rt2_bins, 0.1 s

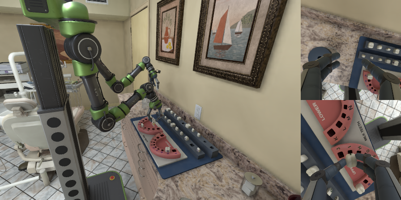R 473 -113 126, -10 -5 -99, -93 37 7, 19, tips 0 -18 144, 12 18 147, -12 18 147. L 634 224 267, 26 0 -97, 13 -99 4, 52, tips 0 35 145, 12 -34 147, -12 -34 147. Base. Camera 108 -921 634, 35 86 -37, 93 -38 1

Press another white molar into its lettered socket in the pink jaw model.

0 128 128 128 128 128 128 247 128 128 128 128 128 128 128 128 128 128 128 128 128 128 128 149 128 128 128 128 128 128 128 128 128 128 128 128
